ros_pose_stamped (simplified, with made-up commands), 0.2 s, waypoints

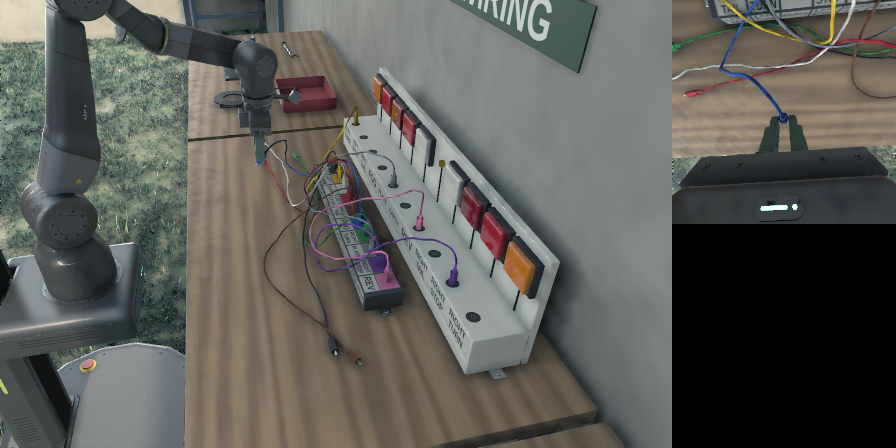R 486 160 925, -4 0 -100, 0 -100 -1, 13. Base. Camera 407 -982 1520, 19 79 -58, 97 -23 0
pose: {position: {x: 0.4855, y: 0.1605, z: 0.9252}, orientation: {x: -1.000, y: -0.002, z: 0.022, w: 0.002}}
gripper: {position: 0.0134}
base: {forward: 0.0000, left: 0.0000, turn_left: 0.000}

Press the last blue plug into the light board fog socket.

pose: {position: {x: 0.5440, y: 0.1521, z: 0.9505}, orientation: {x: -0.993, y: -0.107, z: -0.048, w: 0.005}}
gripper: {position: 0.0003}
